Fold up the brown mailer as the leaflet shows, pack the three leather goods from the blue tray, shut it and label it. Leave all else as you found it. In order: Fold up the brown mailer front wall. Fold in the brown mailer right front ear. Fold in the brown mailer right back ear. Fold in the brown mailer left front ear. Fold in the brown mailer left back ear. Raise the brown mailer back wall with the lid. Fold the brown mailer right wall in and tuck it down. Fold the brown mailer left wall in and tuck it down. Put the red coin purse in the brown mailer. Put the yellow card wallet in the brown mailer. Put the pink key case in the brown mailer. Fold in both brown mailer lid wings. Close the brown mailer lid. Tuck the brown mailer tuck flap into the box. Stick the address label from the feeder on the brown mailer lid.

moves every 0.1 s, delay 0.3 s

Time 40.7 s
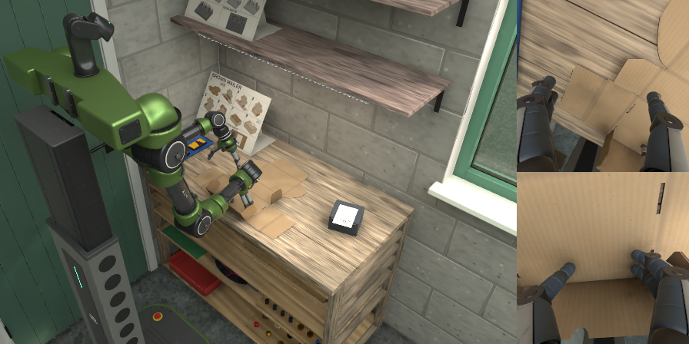C538 R476847633501600500569499428080t500451646i512548647m488548647e440786549 L459832689486598516590519462126t500575646i512426647m488426647e383776634

L512527488
Ri500497500 L503509496
L495486505
L486472515
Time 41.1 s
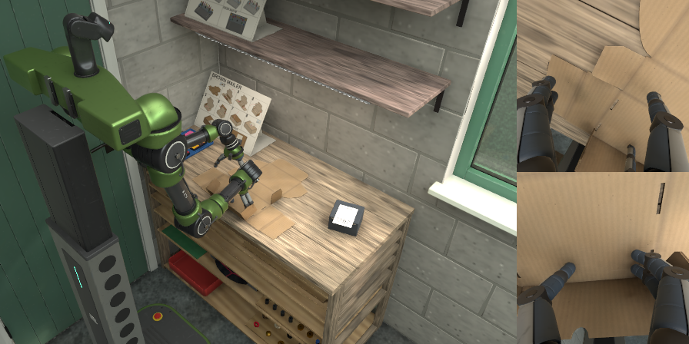C538 R476847633501600500569499428080t500451646i512548647m488548647e440786549 L466838682485598516590520462126t500575646i512426647m488426647e387775632

L479473521
Ri500497500 L474482527
L473490528
Rm500495500 L480496521
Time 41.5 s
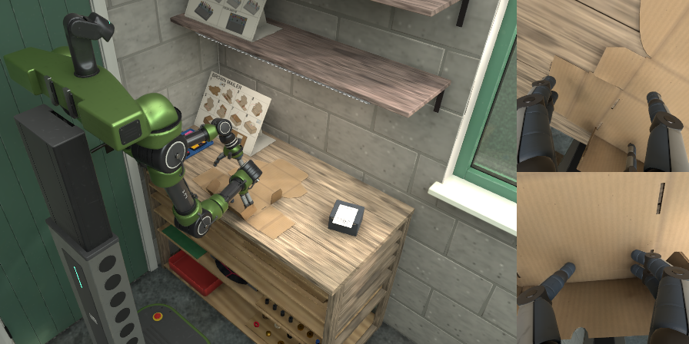C538 R476847633501600500569499428080t500451646i512548647m488548647e440786549 L464835684486598516590519462126t500575646i512426647m488426647e386775632

hold
Rt500499500
Rm500495501
hold
